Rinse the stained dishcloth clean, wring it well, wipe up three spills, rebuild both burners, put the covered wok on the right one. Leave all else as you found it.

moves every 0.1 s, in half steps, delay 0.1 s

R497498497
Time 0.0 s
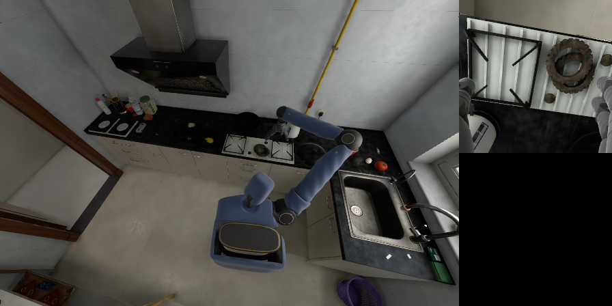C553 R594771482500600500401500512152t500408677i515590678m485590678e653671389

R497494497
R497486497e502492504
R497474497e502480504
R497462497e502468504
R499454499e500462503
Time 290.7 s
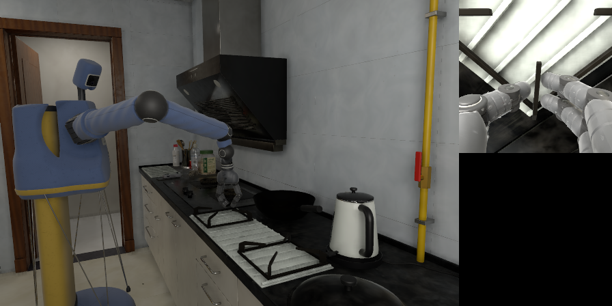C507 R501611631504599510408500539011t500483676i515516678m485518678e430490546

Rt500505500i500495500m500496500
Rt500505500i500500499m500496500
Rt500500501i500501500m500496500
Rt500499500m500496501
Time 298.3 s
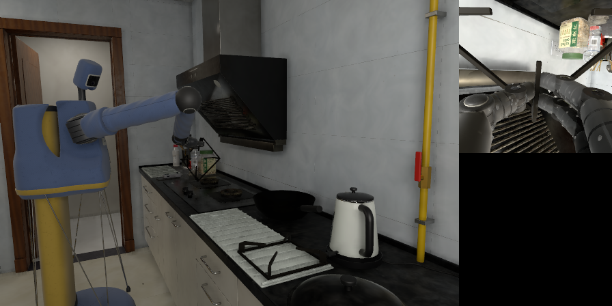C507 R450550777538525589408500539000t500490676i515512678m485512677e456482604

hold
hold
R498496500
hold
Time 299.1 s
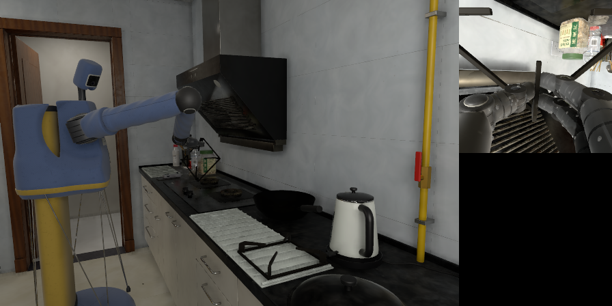C507 R451551777538525589408500539000t500490676i515512678m485512677e456482604

R504538499e508540499
R506546497500498500500e507546495
R502538502e506534501
R504528514494498503500e504506514
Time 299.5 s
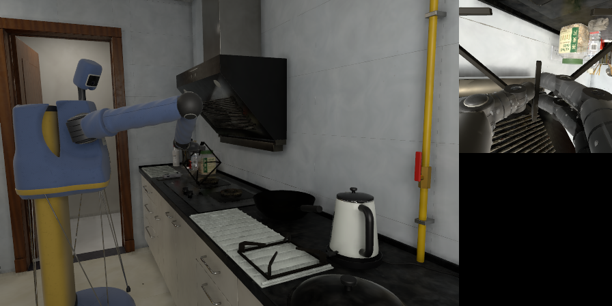C507 R452559777537525590408500538000t500490676i515512678m485512677e458488604

R507516531486498504500e502470536
R514512552477498508500e497432571
R521518566469500511500e495416592
R528524572466500514500e489416609
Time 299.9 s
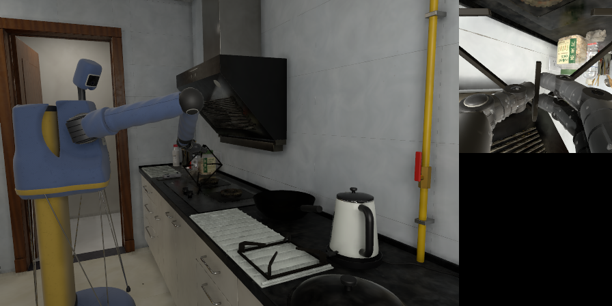C507 R455563785534536587407500536000t500490676i515512678m485512678e458483613

R530528572464502514500e485424618
R530532570462502514500e482440625
R528536571460502515500e480456629
R525538569462502514500e479472631
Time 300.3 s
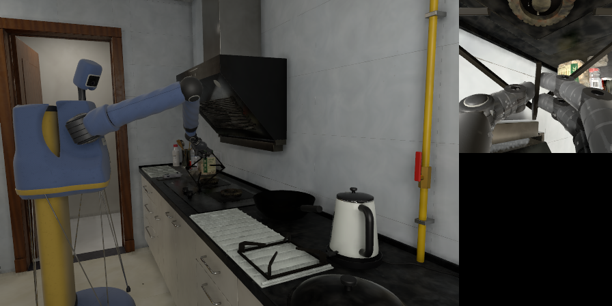C507 R461571800529560574407500537000t500490676i515512678m485512678e455467637

R525540567464502514500e477486631
R522546563464500514500e475500632
R522548559463500512500
R518550552465500512500t500522488i500479489
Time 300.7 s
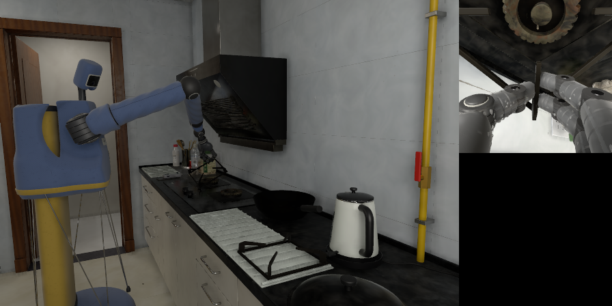C507 R467582814521581555407499537000t500490676i515512678m485512678e450463665

R516550546467502511500
R513550541471502511500
R510548535473500508500
R508544527475500508500e459538608
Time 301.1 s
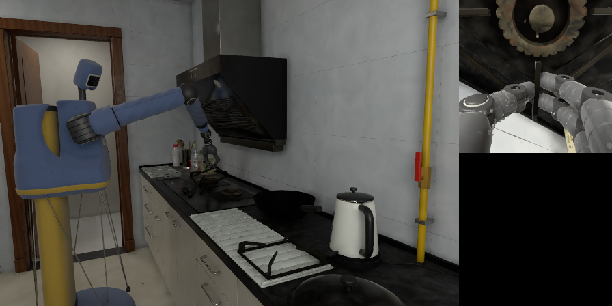C507 R470594823513593534407499537000t500490676i515512678m485512678e444469690

R506540523477500506500e459542598
R505532519481500505500e468554580
R503530516485500505500e476564567
R504528510486500504500e479564558
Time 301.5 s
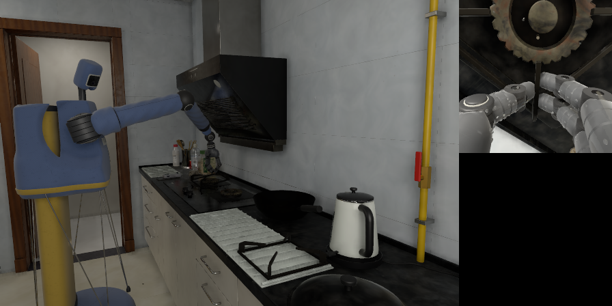C507 R472604827507598519407499537000t500490676i515512678m485512678e436477709

R501524508486500504500e475564559
R503522508486502504500e469562560
R499520508488500502500e465552558
R499510504
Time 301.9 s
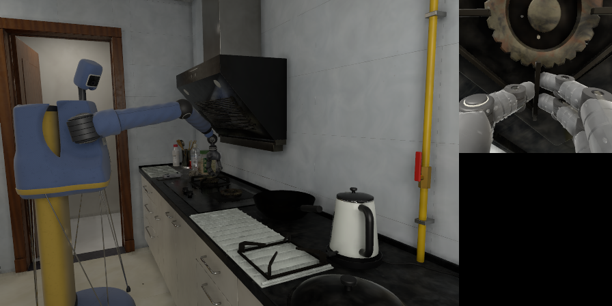C507 R473610829503600510407499537000t500490676i515512678m485512678e432489720

R498498500498500498500
hold
hold
hold
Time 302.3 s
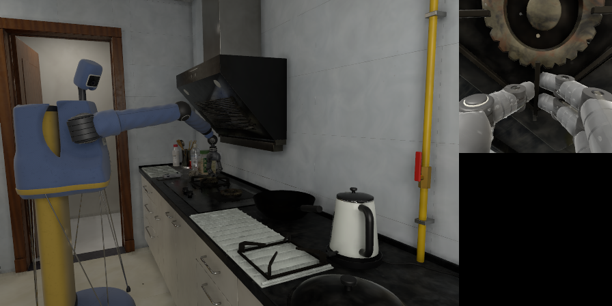C507 R473611829503600508407500537000t500490676i515511678m485512678e429492723

hold
R497494496
R499494494
hold
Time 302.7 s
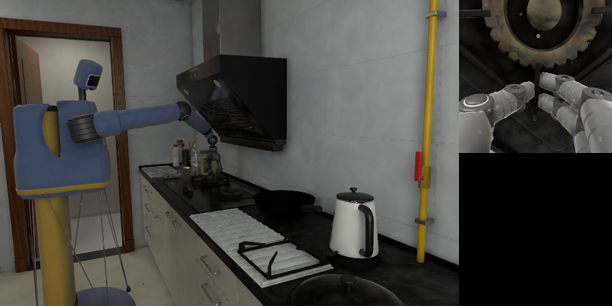C507 R473612829503600508407500537000t500490676i515511678m485512678e429492723

R497494496
hold
hold
R493494497500504500500
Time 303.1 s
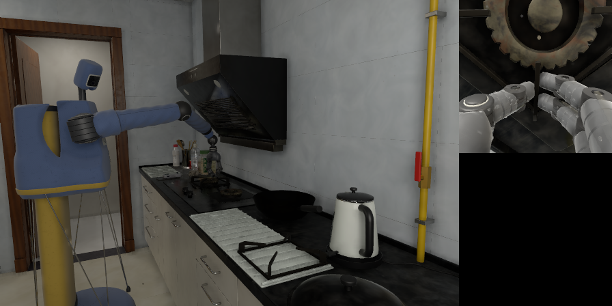C507 R473611829503600508407500537000t500490676i515512678m485512678e430492723

R491494497500506500500
R491494497
hold
hold
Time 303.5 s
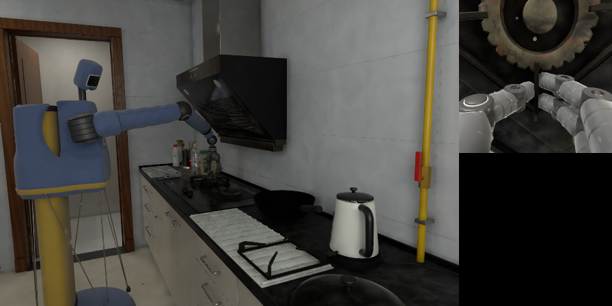C507 R472611829503600508408500539000t500489676i515511677m485512678e430492722

hold
R498498498t500512495i500489496m500490496
Rt500499500i500499500m500499500
Rt500499500i500501500m500501500
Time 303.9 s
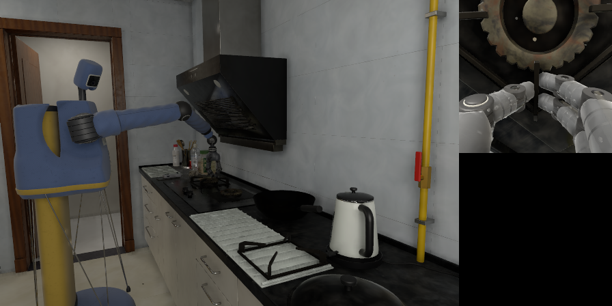C507 R472612829503600508408500539001t500489677i515511678m485513678e430492722

Rt500498500i500503500m500503500
Rt500497499i500504499m500504499
Rt500491500i500508500m500508500
Rt500488500i500509500m500509500
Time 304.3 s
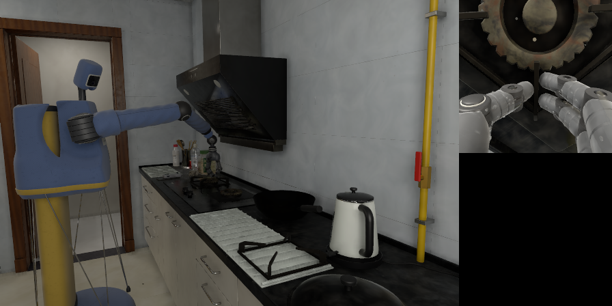C507 R472612829503600508408500540008t500485676i515515678m485516678e430492722

Rt500491500m500506500
Rt500496500m500503500
Ri500502500
hold
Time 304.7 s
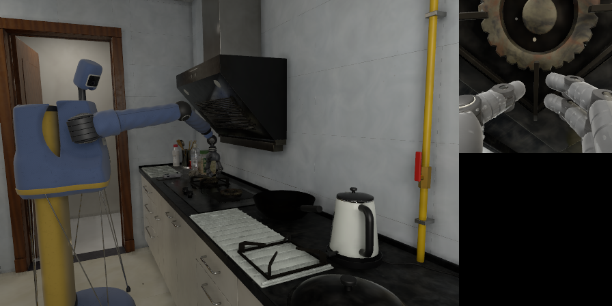C507 R472612828503600508408500540025t500475677i515523678m485523678e430492722

hold
R493472497502500500500t500497500i500503500m500503500
R487450492506500497500
R477444483515500494500
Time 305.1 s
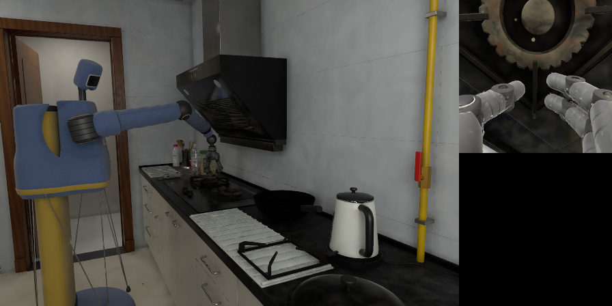C507 R471608828504600509408500540029t500474677i515525678m485525678e431491721

R463454473523498490500
R465460457525498490500
R478470429519498495500e560470379
R499480403512500498500
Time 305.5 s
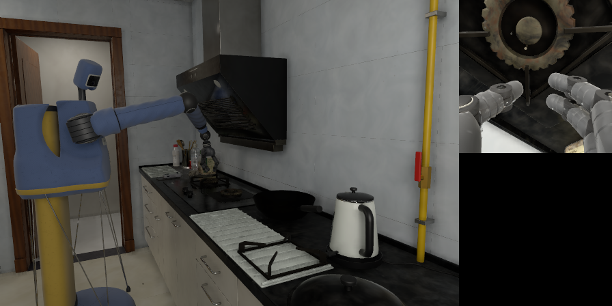C507 R465599822511597523408501539032t500472677i515526678m485526678e441481702

R513490393
R521498391498500502500
R523500391494500503500e526490411
R523498391494500503500e521486414
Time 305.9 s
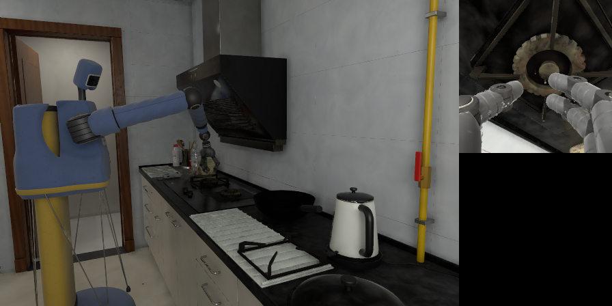C507 R468598799511596526408500539032t500472677i515526678m485526678e451476677

R523498393e519490414
R523498393496500503500e518494410
R523500393494500503500e514496413
R523498391e510494411
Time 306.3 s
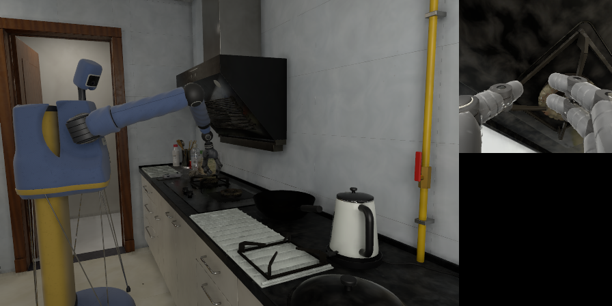C507 R473598776510597524408500539032t500472677i515526678m485526678e455473657

R523498393494502503500e506494412
R523496393e502494415
R523498393496500503500
R521498393496500501500
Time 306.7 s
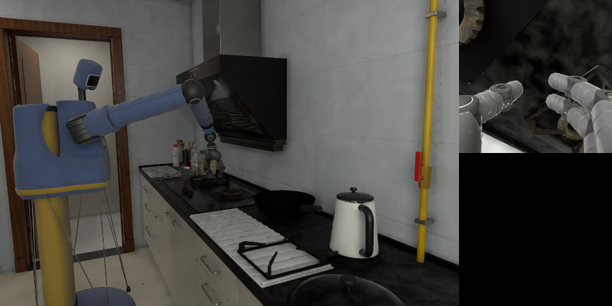C507 R479598753509597521408500540032t500472677i515526678m485526678e457471638

R521498393494500501500e495498416
R523496393e491494416
R523496393496500503500e488498415
R523498393496502503500e487502417
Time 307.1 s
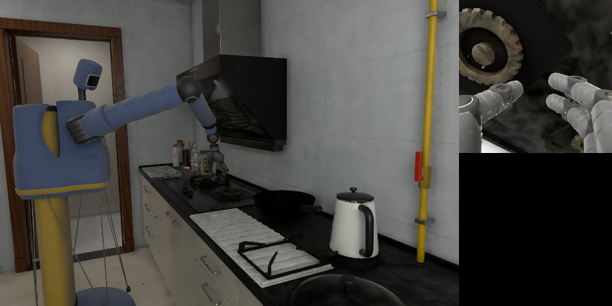C507 R484598730508598519408500540032t500472677i515526678m485526678e455470618

R521498393494502503500e485502419
R521498393e481500420
R523496393496500501500
R523496393496500501500
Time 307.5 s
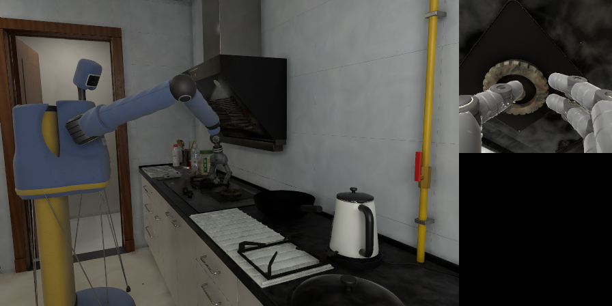C507 R489598706507598517409499540032t500472677i515526678m485526678e451469599

R522496395494500501500e482534414
R521498393e480540416
R523500393496502501500e476528425
R523498393496502501500e471512432
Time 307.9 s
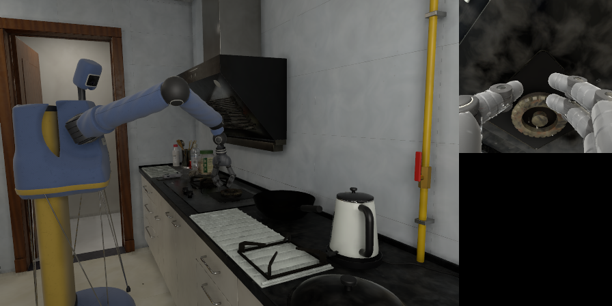C507 R495598683506599515408500540032t500472677i515526678m485526678e446474581

R522496395494500501500e470520430
R522494395e472540429
R521496393496502503500e471536434
R523498391496502503500e468520442
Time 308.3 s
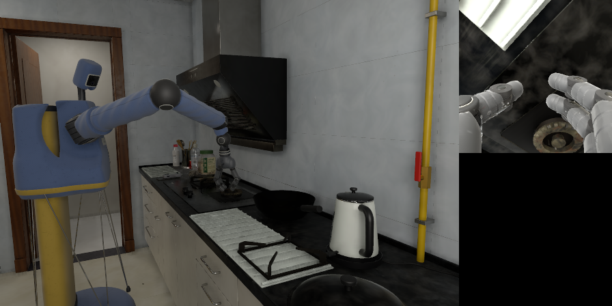C507 R500598660505599512409500541032t500472677i515526678m485526678e440478564

R522498395494500501500e470512450
R519498406e473512458
R515494427496500501500e478508467
R510496450e487506480
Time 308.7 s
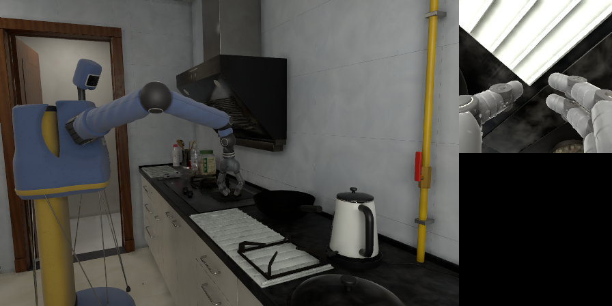C507 R505598639504599510409500541032t500472677i515526678m485526678e432481552

R505498479
R499498496
hold
hold
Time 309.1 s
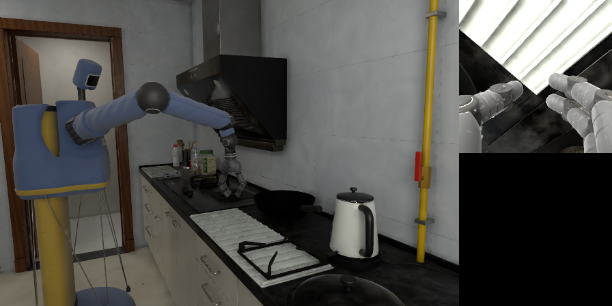C507 R506598634504599510409500541032t500472677i515526678m485526678e430482550

hold
R496496503
R497494505
hold
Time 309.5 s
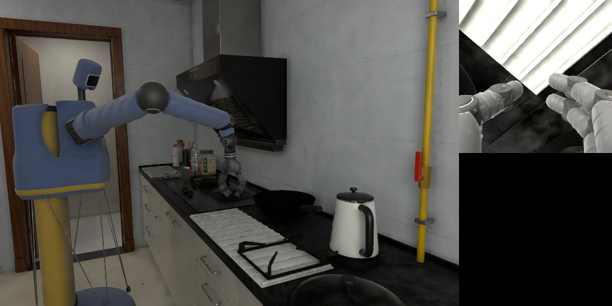C507 R506598634504599509409500541032t500472677i515526678m485526678e430482550

hold
hold
B500499500
B500495500
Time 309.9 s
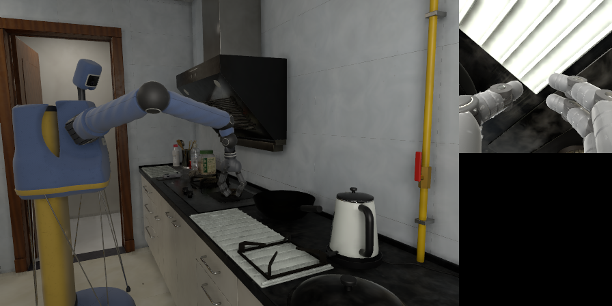C507 R506598634504599509409500541032t500472677i515526678m485526678e431482550

B500488501
B499481502
B499476502
B499471502
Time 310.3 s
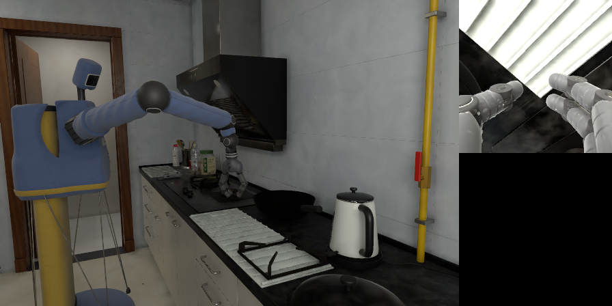C507 R508598630504600509409500541032t500472677i515526678m485526678e432482546

B499465502
B499461503
B499458503
B499455503
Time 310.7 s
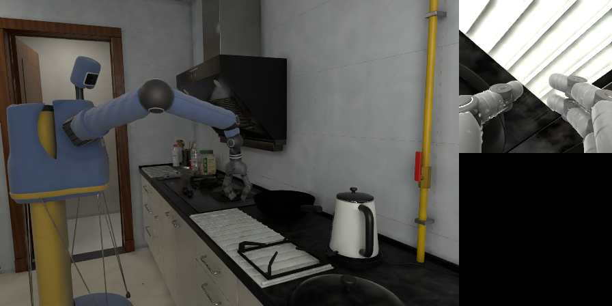C507 R513598617504599509408500540032t500472677i515526678m485526678e438482533

B498453503
B498452503
R496496503 B499453503
B499454503
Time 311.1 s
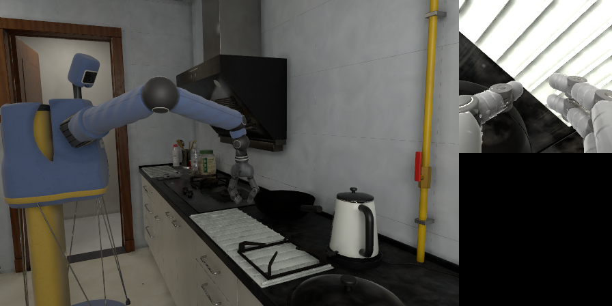C507 R519598600504599510408500539032t500472677i515526678m485526678e445482516

B498456503
B498460503
B499464503
B500468502
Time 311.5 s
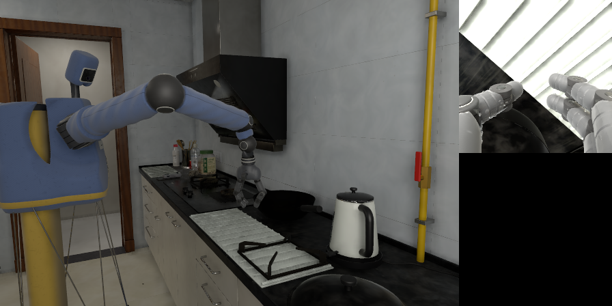C507 R525598585504599510408500538032t500472677i515526678m485526678e452482500

B499473502
B499479501
B500486501
B500492501
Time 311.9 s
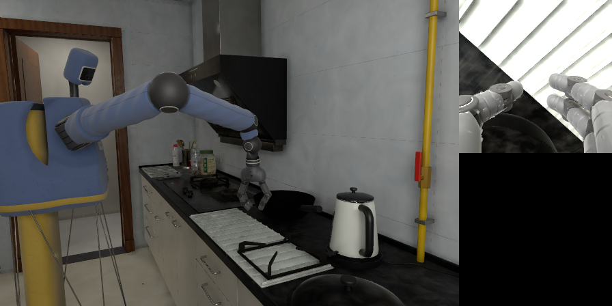C507 R529598576503599510408500538032t500472677i515526678m485526678e457482490

hold
hold
hold
hold
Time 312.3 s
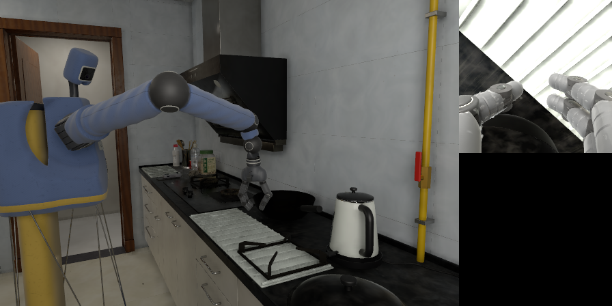C507 R530598576504599509407500538032t500472677i515526678m485526678e458481488

hold
R505496479
R513494455
R521494432
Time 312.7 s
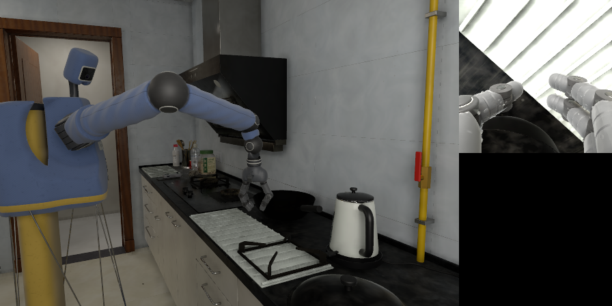C507 R531598572504599509407500538032t500472677i515526678m485526678e457482487

R527494417e479510469
R532494408e477506469
R532492408
R530494408
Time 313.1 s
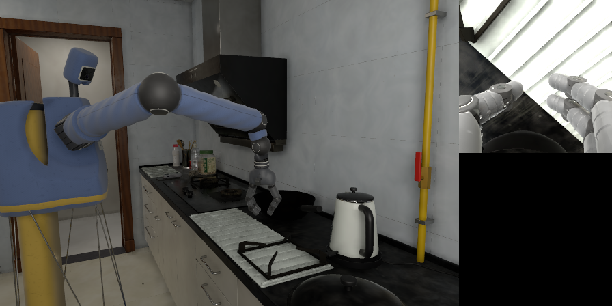C507 R537597555503599510407499538032t500472677i515526678m485526678e452483481

R532492408
R530494408e487508484
R530494408498502498500e490504487
R532492410e495504493
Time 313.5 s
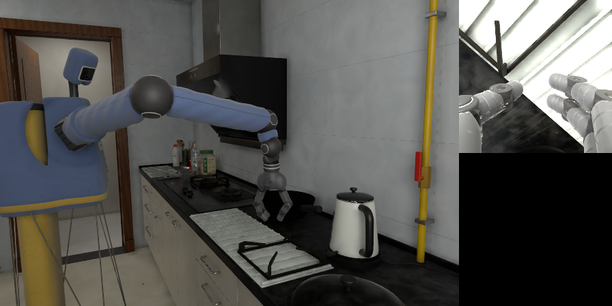C507 R544597534503599510407499538032t500472677i515526678m485526678e448486475

R529494414e500504498
R523494429
R516494449
R506494475
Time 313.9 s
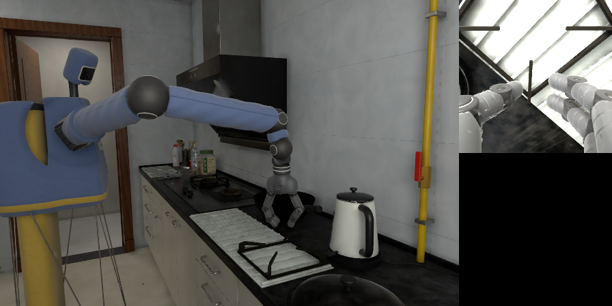C507 R551596518504599510408500538032t500472677i515526678m485526678e446486473

hold
hold
hold
R502516514
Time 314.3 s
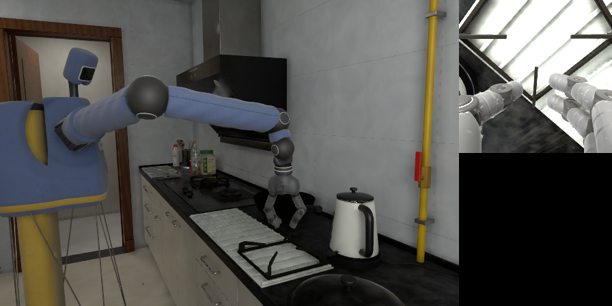C507 R551596516504599509408500538032t500472677i515526678m485526678e446486473

R508536525e526524520
R511550531e530540522
R511554529e528536522
R505548517
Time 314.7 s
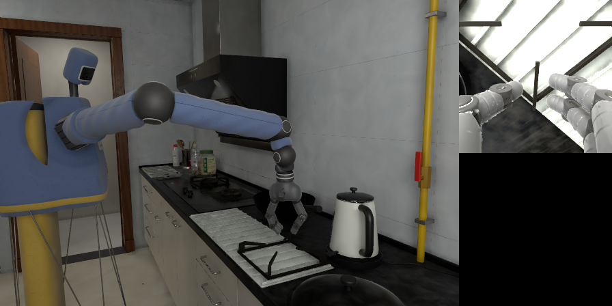C507 R553604520504600509408500538032t500472677i515526678m485526678e450490475

R499534508
R496518503e509524505
hold
hold
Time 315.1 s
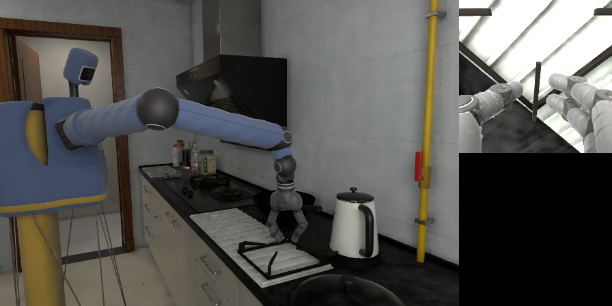C507 R554612522504600509408500538032t500472677i515526678m485526678e452494477

hold
hold
hold
Rt500506500i500495500m500496500
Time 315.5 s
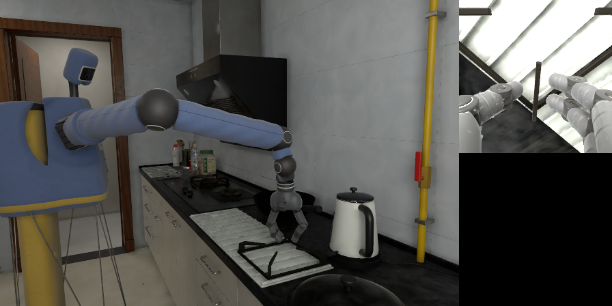C507 R554612522504600509408500538032t500472677i515526678m485526678e452495477

hold
Rm500496500
Rt500506500i500495500m500496500
Rt500505500i500495500m500496500
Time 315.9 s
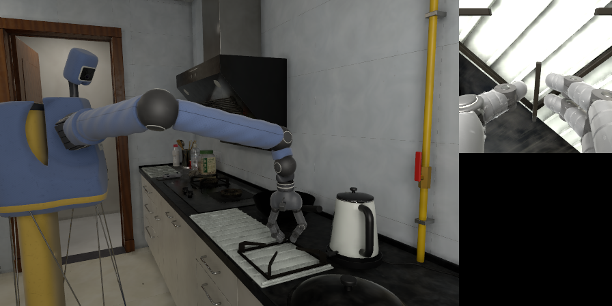C507 R554612522504600509408500538022t500478677i515522678m485522678e452495477

Rt500505500i500495500m500496500
Rt500505500i500495500m500496500
Rt500505500i500495500m500496500
Rt500505500i500495500m500496500
